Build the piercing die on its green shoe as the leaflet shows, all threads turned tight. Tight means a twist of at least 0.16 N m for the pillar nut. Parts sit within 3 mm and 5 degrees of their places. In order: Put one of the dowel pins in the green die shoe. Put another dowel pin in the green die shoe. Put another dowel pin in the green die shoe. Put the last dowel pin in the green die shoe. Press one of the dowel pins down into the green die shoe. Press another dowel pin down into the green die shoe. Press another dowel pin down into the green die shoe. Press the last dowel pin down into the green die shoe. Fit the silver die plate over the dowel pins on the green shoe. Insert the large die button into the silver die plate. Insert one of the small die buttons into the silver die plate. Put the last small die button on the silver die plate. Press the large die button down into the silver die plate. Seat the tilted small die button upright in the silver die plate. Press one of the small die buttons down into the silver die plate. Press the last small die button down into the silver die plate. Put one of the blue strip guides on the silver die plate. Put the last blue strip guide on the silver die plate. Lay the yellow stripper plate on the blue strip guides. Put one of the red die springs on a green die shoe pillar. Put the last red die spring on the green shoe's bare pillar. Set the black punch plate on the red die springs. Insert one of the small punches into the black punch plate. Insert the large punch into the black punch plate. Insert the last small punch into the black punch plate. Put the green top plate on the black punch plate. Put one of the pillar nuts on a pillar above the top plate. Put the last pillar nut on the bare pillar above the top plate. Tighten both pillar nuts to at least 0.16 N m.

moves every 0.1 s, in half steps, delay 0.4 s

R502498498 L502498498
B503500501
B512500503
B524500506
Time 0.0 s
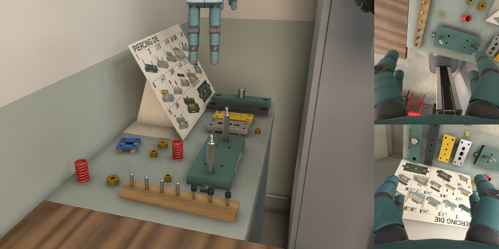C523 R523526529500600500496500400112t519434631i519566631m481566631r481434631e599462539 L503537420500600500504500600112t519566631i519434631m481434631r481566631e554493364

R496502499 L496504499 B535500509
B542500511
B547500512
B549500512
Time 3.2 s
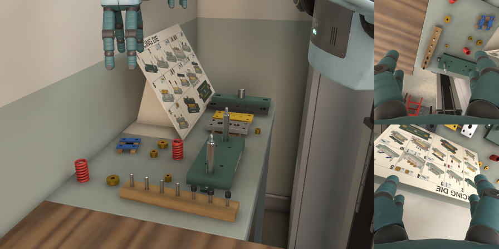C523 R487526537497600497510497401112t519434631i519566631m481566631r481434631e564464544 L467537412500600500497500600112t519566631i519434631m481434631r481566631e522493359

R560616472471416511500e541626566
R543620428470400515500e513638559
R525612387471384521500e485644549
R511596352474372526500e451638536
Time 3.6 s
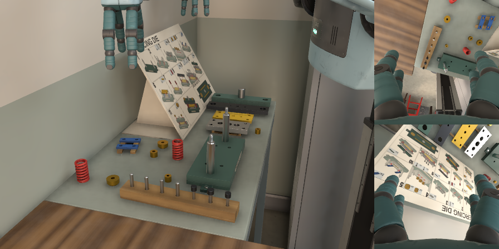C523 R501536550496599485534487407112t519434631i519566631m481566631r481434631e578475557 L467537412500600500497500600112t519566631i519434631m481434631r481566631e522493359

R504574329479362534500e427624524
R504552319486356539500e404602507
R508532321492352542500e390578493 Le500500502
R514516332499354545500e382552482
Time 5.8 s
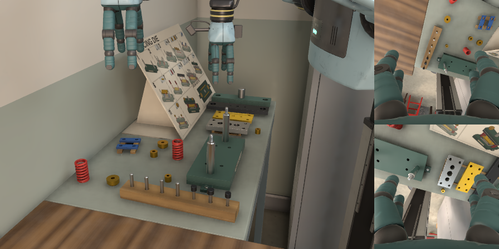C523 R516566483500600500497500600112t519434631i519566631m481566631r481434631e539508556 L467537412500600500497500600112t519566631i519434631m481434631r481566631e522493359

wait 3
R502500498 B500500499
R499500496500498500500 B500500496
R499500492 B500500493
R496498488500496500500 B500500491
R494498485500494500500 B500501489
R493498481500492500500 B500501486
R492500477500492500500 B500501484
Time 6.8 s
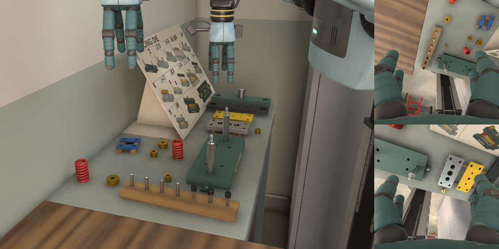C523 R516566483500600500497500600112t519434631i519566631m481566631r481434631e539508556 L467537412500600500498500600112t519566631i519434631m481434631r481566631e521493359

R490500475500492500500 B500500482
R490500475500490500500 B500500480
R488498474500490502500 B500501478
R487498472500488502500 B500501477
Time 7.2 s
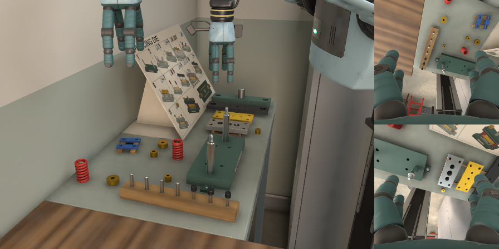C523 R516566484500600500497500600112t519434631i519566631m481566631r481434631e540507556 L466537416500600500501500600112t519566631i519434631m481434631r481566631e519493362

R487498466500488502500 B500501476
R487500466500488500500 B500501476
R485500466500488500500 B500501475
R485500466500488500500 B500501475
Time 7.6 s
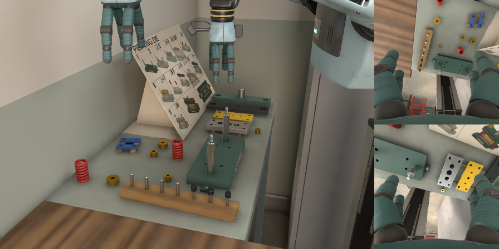C523 R516566484500600500497500600112t519434631i519566631m481566631r481434631e542507556 L465537424500600500506500600112t519566631i519434631m481434631r481566631e514493366

R485498466500488500500 B500501475
R487498468500488500500 B500501476
R487498468498488500500 B500501477
R487500470498490502500 B500501478
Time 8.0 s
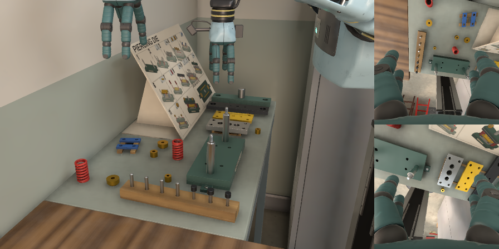C523 R516566484500600500497500600112t519434631i519566631m481566631r481434631e544506555 L464537432500600500513500599112t519566631i519434631m481434631r481566631e509493372

R487500472498490502500 B500500479
R490500473500492500500 B500500481
R490498477500492500500 B500501483
R493498479500492500500 B500501485
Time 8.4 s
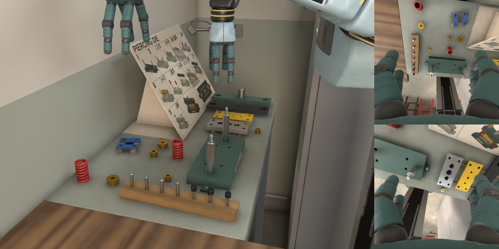C523 R516566484501600500497500600112t519434631i519566631m481566631r481434631e547506553 L463537441500600500520500598112t519566631i519434631m481434631r481566631e505493377

R493498481 B500500487
R496500485500494500500 B500500490
R496500490 B500500493
B500500495
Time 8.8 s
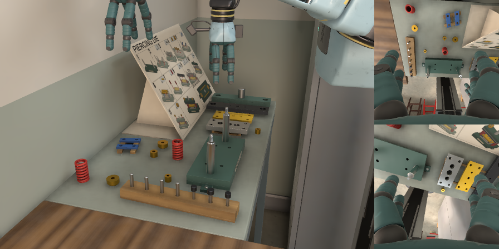C523 R516566484500600500498500600112t519434631i519566631m481566631r481434631e549506552 L464537449500600500525500597112t519566631i519434631m481434631r481566631e501493382

R499498494500498502500
hold
hold
R502500500500500500500
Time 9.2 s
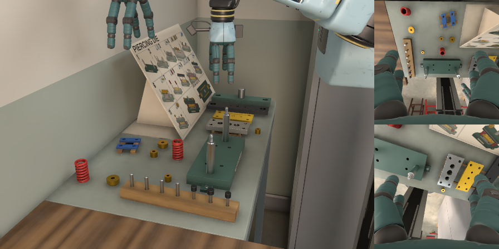C523 R516566484501600500497500600112t519434631i519566631m481566631r481434631e551506551 L464537452500600500528500596112t519566631i519434631m481434631r481566631e499493385

hold
hold
R502498500 L516524475501514504500t500489500i500511500m500511500r500489500
L530552449503528506500t500488500i500512500m500512500r500488500
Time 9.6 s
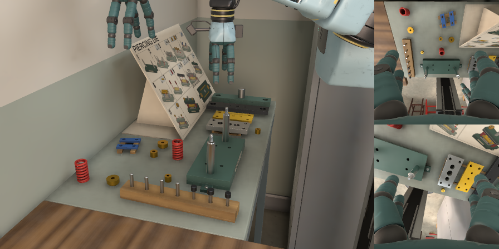C523 R516566483500600500497500600112t519434631i519566631m481566631r481434631e551506551 L464537453500600500529500596112t519566631i519434631m481434631r481566631e499493386

L546586416505546509500t500489500i500511500m500511500r500489500
L556606394506556511500t500489500i500511500m500511500r500489500
L563622385508562511500t500489500i500511500m500511500r500489500
L565626383508564511500t500489500i500511500m500511500r500489500
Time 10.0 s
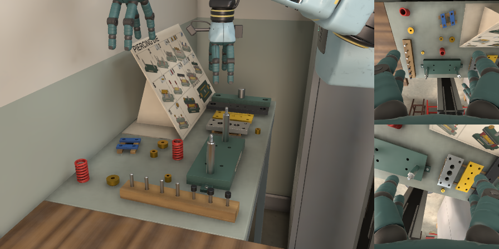C523 R516566484500600500497500600112t519434631i519566631m481566631r481434631e551506551 L465539452499600500532500595104t519560632i519439632m481439632r481561632e499493385

R502500500 L565630385509564509500t500489500i500510500m500510500r500489500
L565630387509564509500t500489500i500511500m500511500r500489500
L562628393511562506500t500489500i500511500m500511500r500489500
L556624402511558506500t500488500i500511500m500511500r500489500
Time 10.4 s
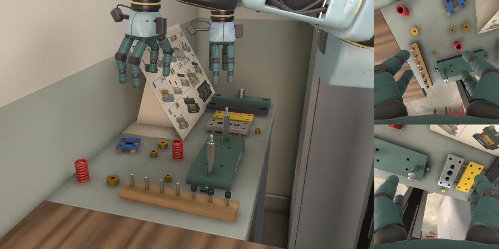C523 R516566483500600500497500600112t519434631i519566631m481566631r481434631e551506551 L473556435493600505560500580077t519545631i519453632m481453632r481547632e502501363

L545608424509548505500t500488500i500512500m500512500r500488500
L532590446507534503500t500487499i500512499m500512499r500488499
L518556473502520502500t500494499i500513499m500513499r500487499
L508528489t500495500i500506500m500506500r500494500
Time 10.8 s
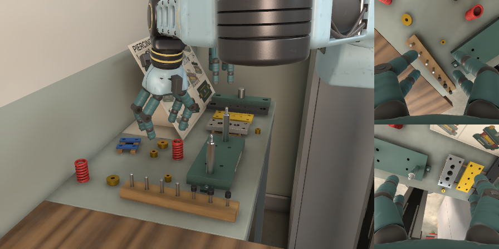C523 R516566483500600500497500600112t519434631i519566631m481566631r481434631e551506551 L483578417491599514584500554051t519532632i519465632m481465632r481535632e515512341

Lt500498500i500505500m500505500r500495500
Lt500495499i500507498m500507498r500494498
Lt500486494i500521491m500521491r500479491
Lt500501500i500501500m500501500r500499500
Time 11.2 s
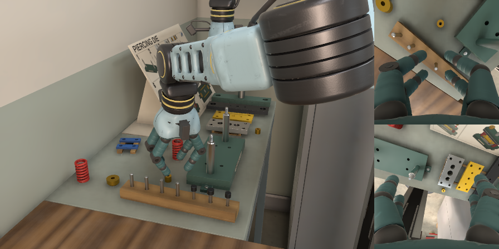C523 R516566483500600500497500600112t519434631i519566631m481566631r481434631e551506551 L488592408493598519593500536024t519519631i519479631m481479631r481521631e526518332

Lt500505502
Lr500509504
L502496502i500495502m500495502
hold
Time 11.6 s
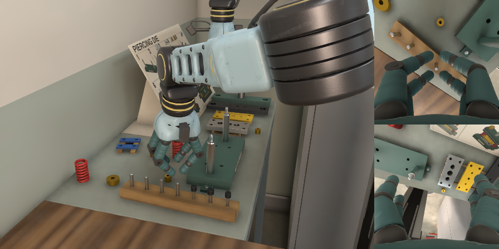C523 R516566483500600500497500600112t519434631i519566631m481566631r481434631e551506551 L488593408493598519593500536002t519510628i519492627m481492627r481508627e526518332

hold
L502498502
hold
hold
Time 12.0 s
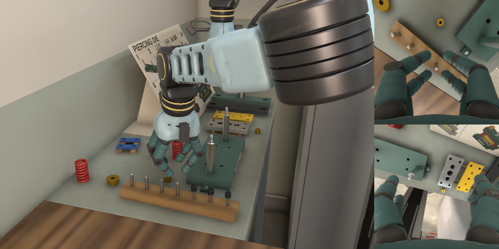C523 R516566483500600500497500600112t519434631i519566631m481566631r481434631e550506551 L488593408493598519593500536017t519517631i519484631m481484631r481516631e526518332

L502516500
L502532500
L504546499e487500506
L504544499e487500508
L502530500e491500505
hold
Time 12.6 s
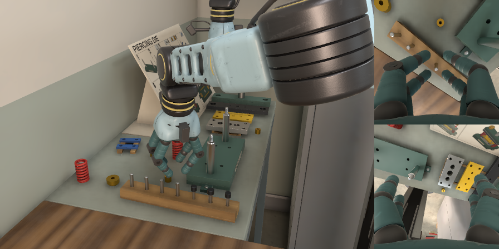C523 R516566483500600500497500600112t519434631i519566631m481566631r481434631e550506551 L488594408493598519593500536018t519517631i519483631m481483631r481517631e526518332

hold
hold
hold
Lt500495500i500505500m500505500r500495500
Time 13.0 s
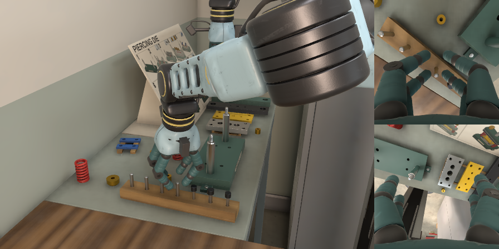C523 R516566483500600500497500600112t519434631i519566631m481566631r481434631e550506551 L488600408493598519593500536018t519517631i519483631m481483631r481517631e524519333

hold
Lt500495500i500505500m500505500r500495500
Lt500495500i500505500m500505500r500495500
Lt500495500i500505500m500505500r500495500
Lt500495500i500505500m500505500r500497500
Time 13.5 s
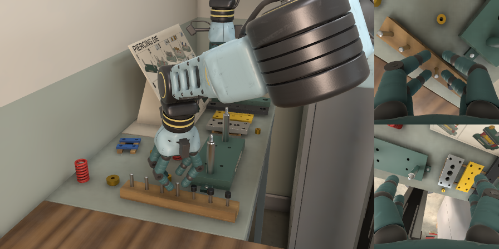C523 R516566483500600500497500600112t519434631i519566631m481566631r481434631e550506551 L488601408493598519593500536014t519515631i519485631m481485631r481515631e524519333

Lt500495500i500505500m500500499r500500499
Lt500498499i500503499m500505498r500495498
L502494502t500496497i500507496m500510496r500490496
L502482502t500499498i500504497m500507497r500493497
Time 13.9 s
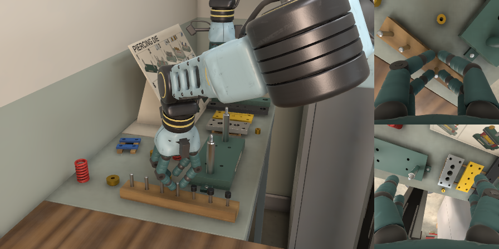C523 R516566483500600500497500600112t519434631i519566631m481566631r481434631e550506551 L488601408493598519593500536001t519508631i519491631m481489632r481511632e524519333

L503458504i500503498m500506498r500494498
L501434506
L499420531500496502500
L497422571500492500500
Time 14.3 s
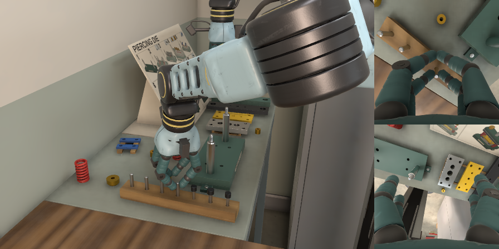C523 R516566483500600500497500600112t519434631i519566631m481566631r481434631e550506551 L488600408493598519593500536000t519506630i519494631m481490631r481510631e524519333

L509442612500490500500
L534472636500488500500e401484594
L561502632500486500500e410490597
L586526612502486500500
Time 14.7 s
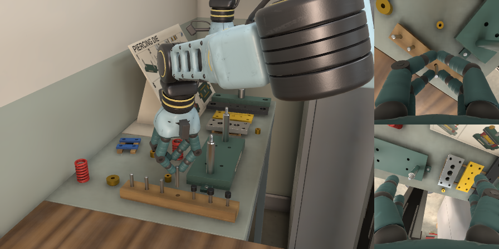C523 R516566483500600500497500600112t519434631i519566631m481566631r481434631e550506551 L488590410492598519593500537000t519507630i519493630m481490631r481510631e525517332

L587542577502490500500
L570552546502492500500
L544548523
hold
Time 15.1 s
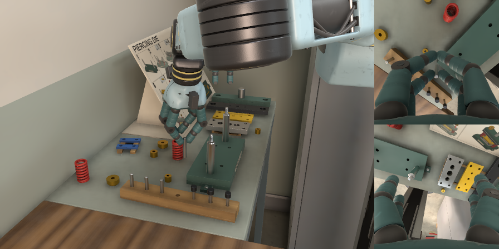C523 R516566483500600500497500600112t519434631i519566631m481566631r481434631e550506551 L493586431491598518590501543000t519507630i519493630m481490631r481510631e511515345

hold
L504502499
hold
hold
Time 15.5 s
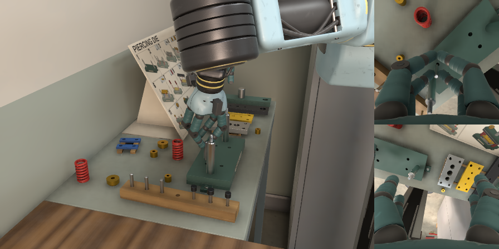C523 R516566483500600500497500600112t519434631i519566631m481566631r481434631e550506551 L503594439490598518588500547000t519507630i519493630m481490631r481510631e504518356

hold
hold
hold
L500500498
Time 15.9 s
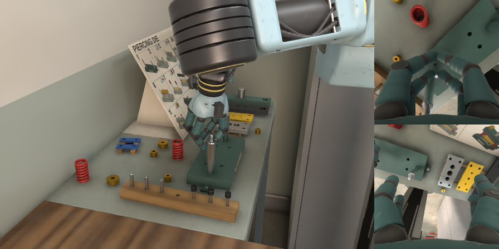C523 R516566483500600500497500600112t519434631i519566631m481566631r481434631e551506551 L504595439490598518588500547000t519507630i519493630m481490631r481510631e504519356

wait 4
L502500502
L502500502498500500500
L502504502
L502506500
L502508500
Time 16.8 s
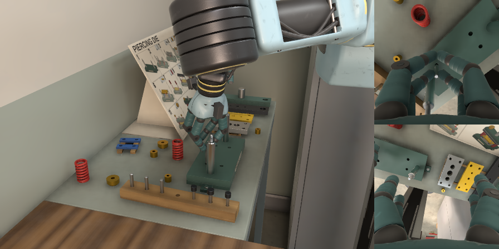C523 R516566483500600500497500600112t519434631i519566631m481566631r481434631e551506551 L504595439490598518588500547000t519507630i519493630m481490631r481510631e504519356

L502506500
L502504500
hold
hold
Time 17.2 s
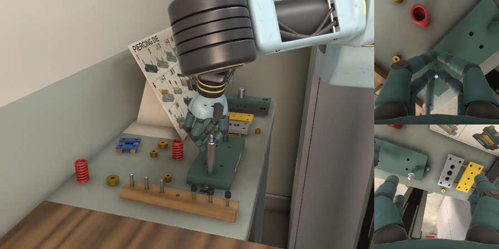C523 R516566483500600500497500600112t519434631i519566631m481566631r481434631e551506551 L504596439490598517588500548000t519507630i519493630m481490631r481510631e504519357

Lt500499500i500502499m500505498r500495498
Lt500504501i500497500m500500499r500500499
Lt500508501i500491501m500495500r500505500
Lt500509501i500490501m500493500r500507500
Lm500494500r500506500
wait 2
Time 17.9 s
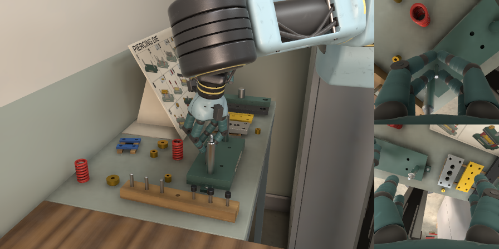C523 R516566483500600500497500600112t519434631i519566631m481566631r481434631e551506551 L504596439490598517588500547001t519509631i519492630m481489631r481511631e503519357

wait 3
L502484500
L500454500500502500500
L478430491500510500500
L440420479500520500500
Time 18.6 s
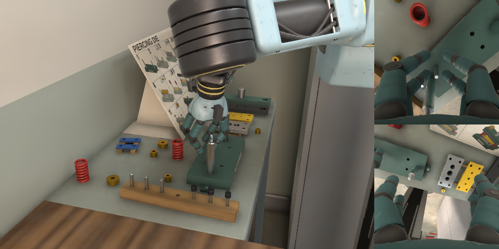C523 R516566483500600500497500600112t519434631i519566631m481566631r481434631e551506551 L504596439490598518588500547018t519517632i519483631m481483631r481517631e504519357

L410434453500528500500
L394460428500534500500
L403494400502538500500
L425528380502538502500
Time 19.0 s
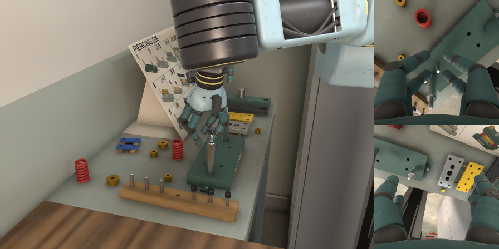C523 R516566483500600500497500600112t519434631i519566631m481566631r481434631e551506551 L502589438491598518589500545018t519517632i519483631m481483631r481518631e504517355

L453556384500534502500
L477578406500528502500e539516462
L492582438498522502500
L499574470
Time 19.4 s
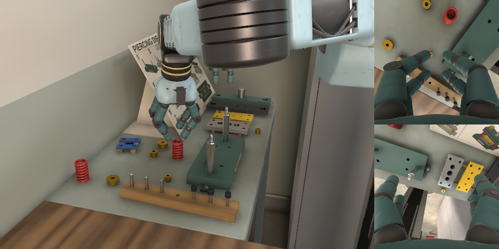C523 R516566483500600500497500600112t519434631i519566631m481566631r481434631e551506551 L485583426495598520596499527018t519517632i519483631m481483631r481518631e511514346

L502552490
L504530499
hold
hold
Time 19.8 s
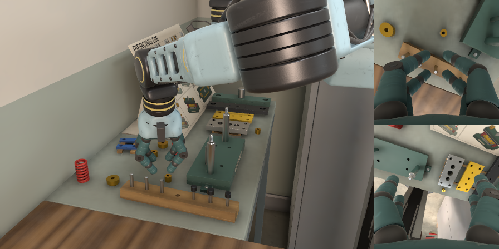C523 R516566483500600500497500600112t519434631i519566631m481566631r481434631e551506551 L481596411498598521599500511018t519517632i519483631m481483631r481518631e519517337

hold
hold
hold
hold
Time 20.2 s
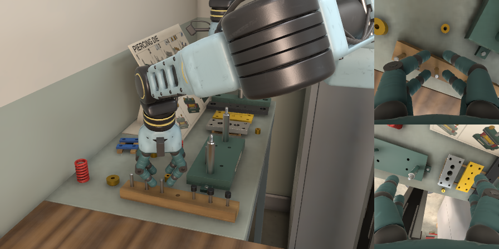C523 R516566483500600500497500600112t519434631i519566631m481566631r481434631e551506551 L481601411497598521599500510018t519517632i519483631m481483631r481518631e519519338

hold
hold
L502498502
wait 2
Lt500494500i500505500m500505500r500495500
hold
Lt500494500i500505500m500505500r500495500
Lt500494500i500506500m500505500r500495500
Lt500494500i500505500m500505500r500495500
Lt500495500i500506500m500505500r500495500
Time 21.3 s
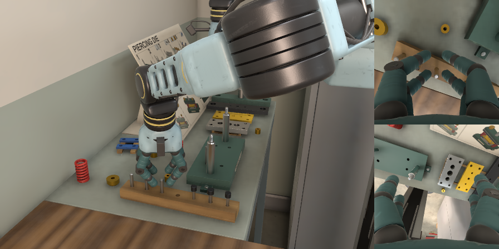C523 R516566483500600500497500600112t519434631i519566631m481566631r481434631e551506551 L481601411497598521599500510013t519514632i519485631m481485631r481516631e519519338

L504492501t500498499m500502499r500499499
L504480501t500496498i500505497m500506497r500494497
L502458502500502500500i500504497
L502432502500504500500
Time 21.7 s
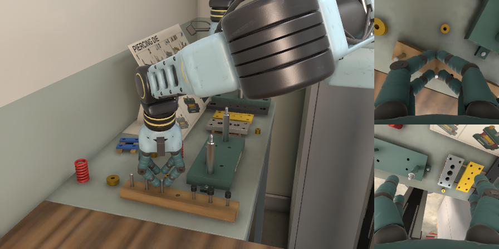C523 R516566483500600500497500600112t519434631i519566631m481566631r481434631e551506551 L481601411497598521599500510000t519506632i519491631m481489632r481511632e518519338

L508404515500516500500
L520384539500530498500
L537378565500546498500t500498499
L559388590500556500500
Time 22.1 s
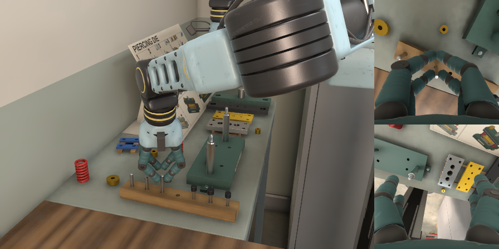C523 R516566483500600500497500600112t519434631i519566631m481566631r481434631e551506551 L481597411498598521600500510000t519505631i519492631m481490631r481510631e519518337

L585414600500564500500e450466552
L611446598500568500500e448470559
L628490581500570498500e452484558
L635536558500570498500e459502551
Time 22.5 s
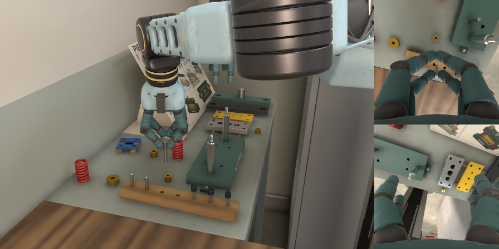C523 R516566483500600500497500600112t519434631i519566631m481566631r481434631e550506551 L484579417501598521600500493000t519505631i519492631m481490631r481510631e519515337

L621576536500564498500e465520546
L594606518502556498500
L564612508502542498500
L535602503502530500500
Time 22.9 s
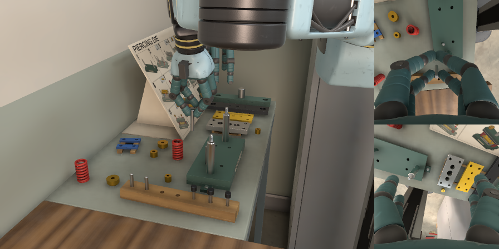C523 R516566483500600500497500600112t519434631i519566631m481566631r481434631e550506551 L502571432509598518590500456000t519505631i519492631m481490631r481510631e511510346

L518574499
L508542499500508500500
hold
hold
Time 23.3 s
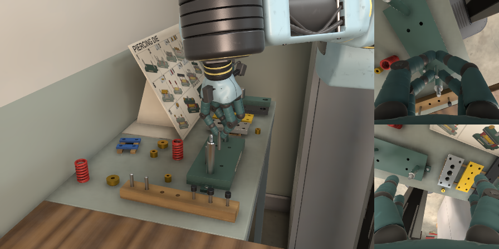C523 R516566483500600500497500600112t519434631i519566631m481566631r481434631e551506551 L516588436515598515573500431000t519505631i519492631m481490631r481510631e506514353

hold
hold
L502500500502500500500
L500500500i500503499
